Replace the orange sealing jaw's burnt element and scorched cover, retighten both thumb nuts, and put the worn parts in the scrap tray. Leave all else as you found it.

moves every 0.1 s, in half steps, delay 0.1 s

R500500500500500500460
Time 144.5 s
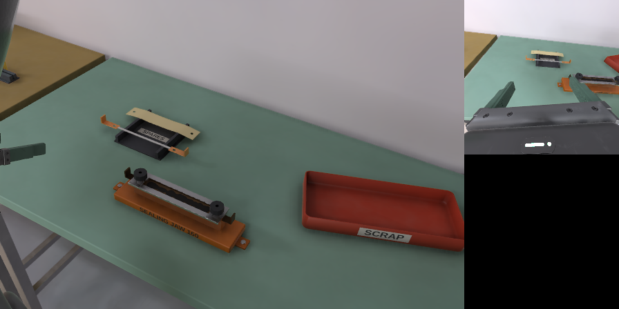C540 R413627403547541578588481456109e419526325

R504498500504506512460
R514496501511514530460
R526492502519528553500
R534490505525542573460
R539488504529550584460
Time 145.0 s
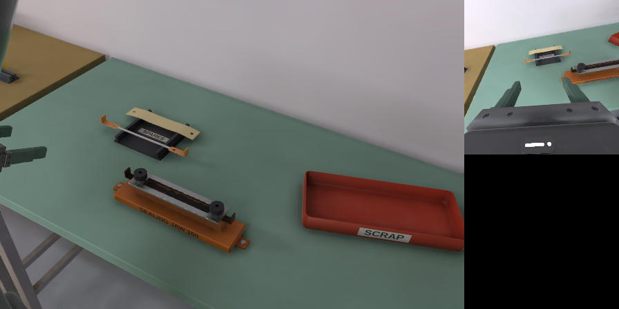C540 R417626403546548575581512443073e424525322

R539486504528554587469
R539486504526560583500
R537488505527564581500
R538488507525566577500
R540488506524568575500
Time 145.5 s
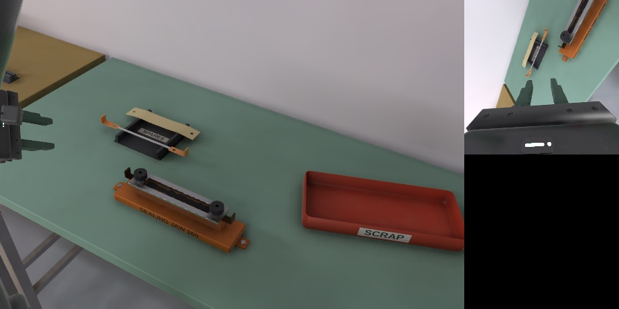C540 R428623405540565565507569428035e436523312

R539488504521572575500
R539488504520576571500
R537488505518578568500
R537490505516580564500
R537492505515582562500
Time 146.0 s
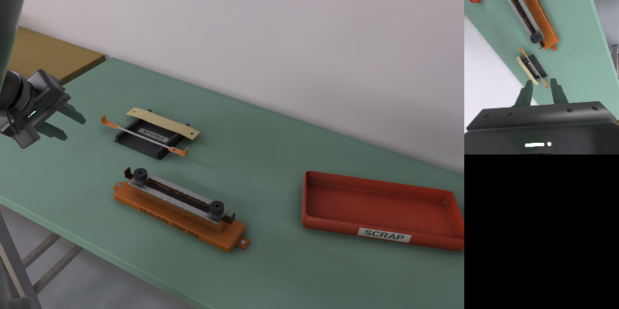C540 R438620407532579552421553469035e440522305

R534492505513586559500
R534492505511588555500
R535494506508590554500
R535496506507592551500
R534498505505594547500
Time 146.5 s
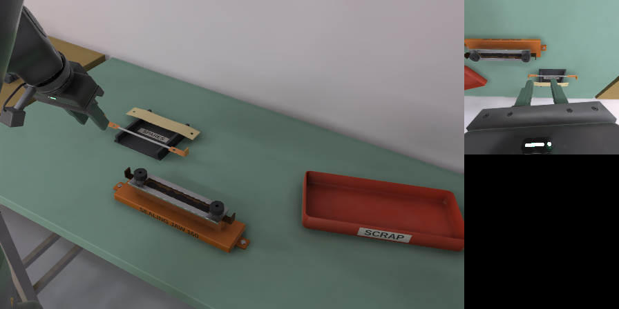C540 R448618409523590538412502548035e440522305

R531500504503596544500
R531500504501596540500
R531502504498598535500
R530506505497600533500
R527510504495600530500
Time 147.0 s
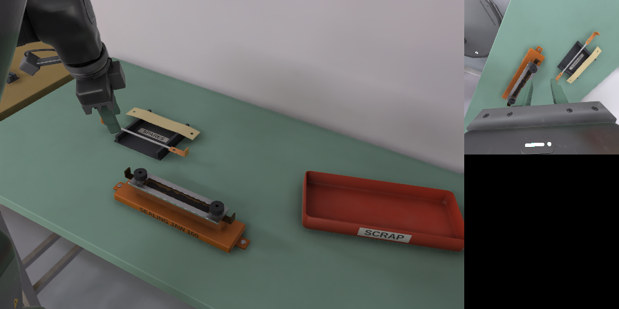C540 R457619410513597521490480597035e439523313

R527512504492602527500
R524514503490602524500
R522520502488602520500
R516522501488590515500
R512520501490568510500
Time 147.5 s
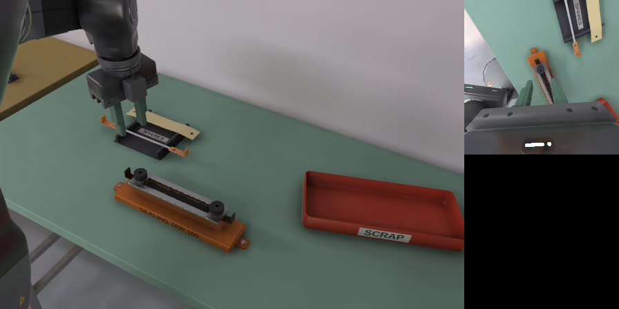C540 R464623411502600504577495564035e441524327

R506512499493542504500
hold
hold
hold
hold
hold
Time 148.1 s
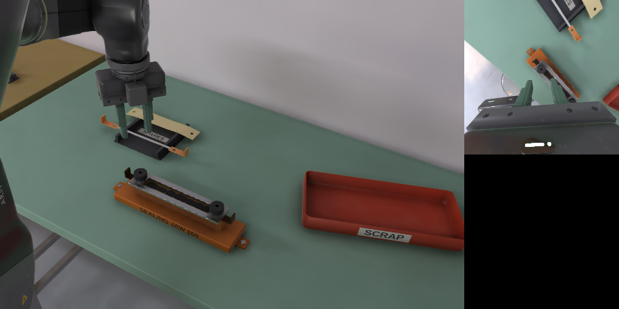C540 R465625411500600500591500542035e442526332

hold
R498498496
hold
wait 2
R499514498500508500500
R499532498500516500500
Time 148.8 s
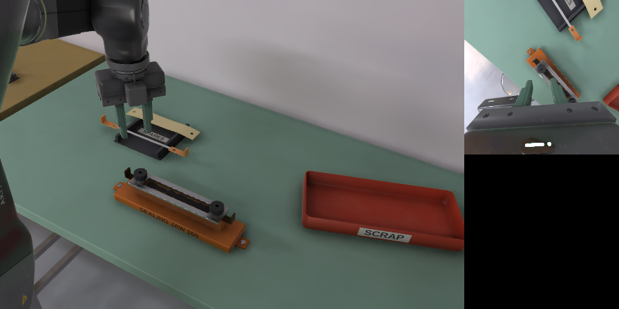C540 R465625411500600500591500542035e442525332

R499556498500526500500
R499572498502534499500
R501570497502530499500
R500556496500522500500
R498544496500512500500
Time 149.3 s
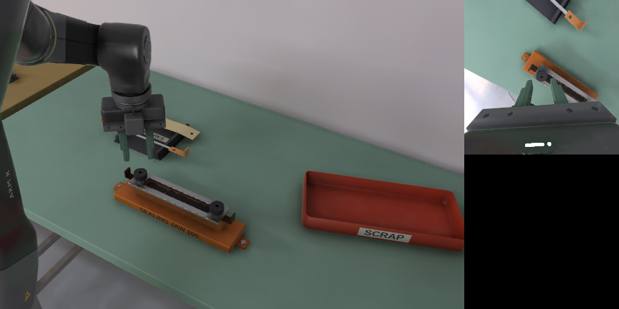C540 R465642411500600500598500518035e442528339

R499536498
R499530498500502500500
R499524498
R499512498
hold
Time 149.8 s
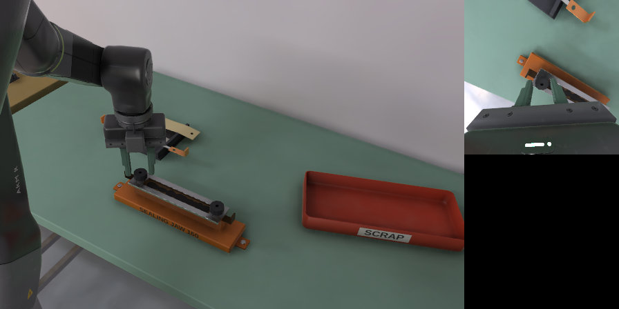C540 R465651411500600499599500514035e443530346

hold
R499504498
R499508498502500499481
R499506498
hold
hold
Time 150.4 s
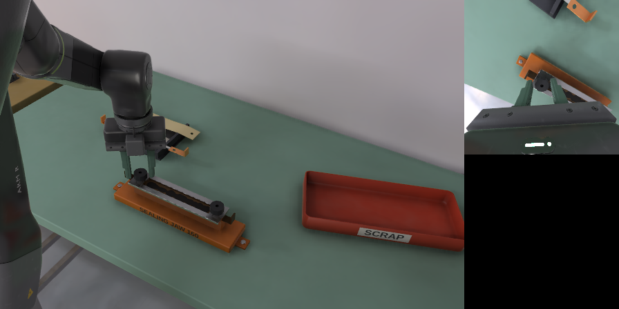C540 R465652411500600500599500514035e443530346

hold
hold
R499500498500492500500
R499498498500454500500
R499496498500412500500
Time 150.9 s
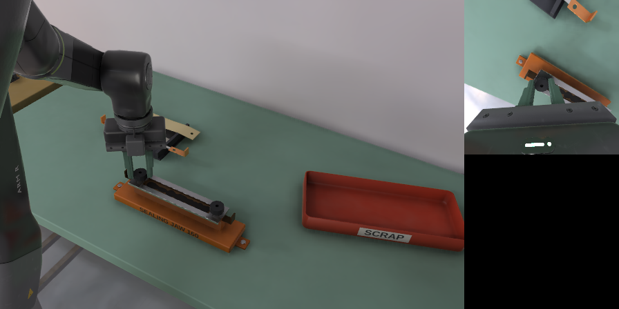C540 R465652411500600500599500516026e443530346

R499496498500392500500
R499494498500390500500
R499494498500390500500
R499494498500390500500
R499494498500390500500
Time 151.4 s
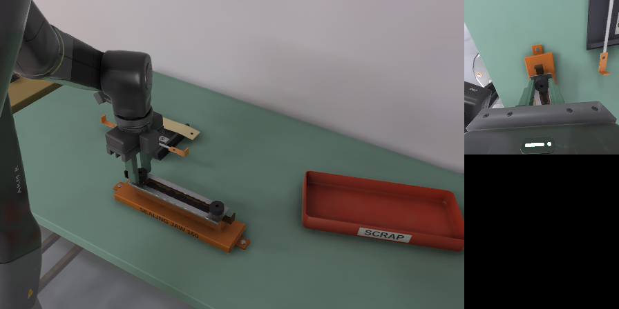C540 R465652411500600500545500589026e443530346

R500494500500390500500
R500494500500388500500
R500494500500388500500
R500494500500390500500
R500494500500390500500
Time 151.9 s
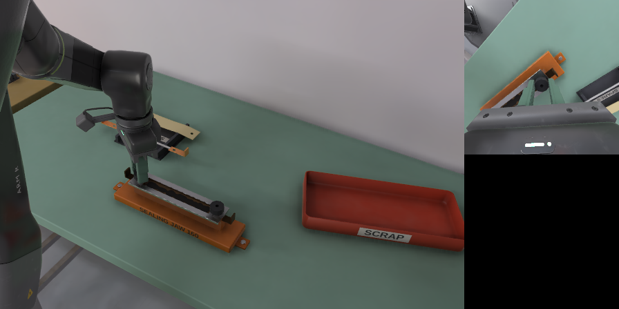C540 R465652410500600500445500584026e443530346

R500494500500390500500
R500494500502388499500
R500494500502388499500
R498494501502390499500
R498494501502390499500
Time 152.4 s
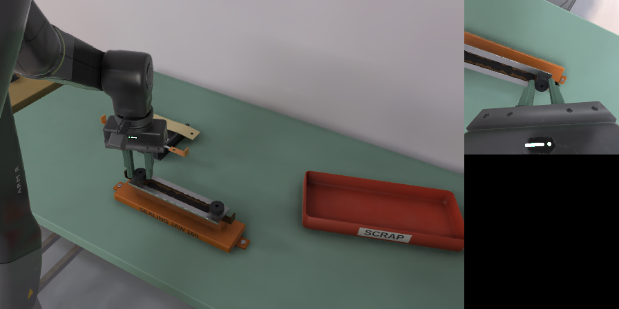C540 R465652410500600500400500495026e443530346

R498494501502390499500
R498494501502390499500
R498494501502388499500
R498494501502388499500
R498494501500390500500
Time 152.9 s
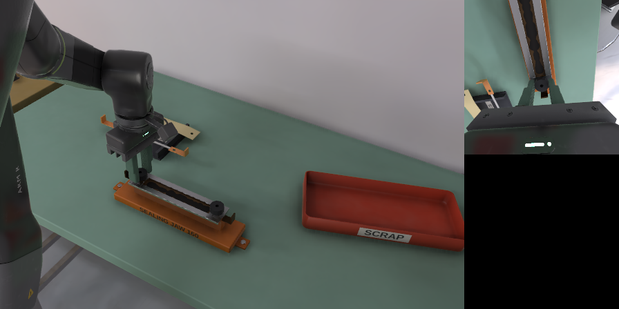C540 R465652410500600500454500411026e443530346

R497494499501390502500
R497494499501388502500
R497494499500388500500
R497494499502390499500
R497494499501390502500
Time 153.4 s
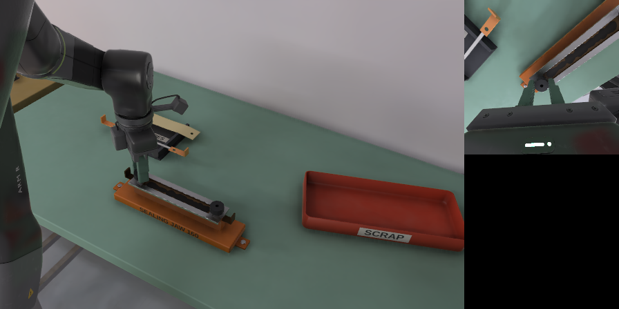C540 R465652411500600500554500416026e443530346

R497494499501396502500
R499494498500436500500
R499494498503478501500
hold
R499494498500500500500
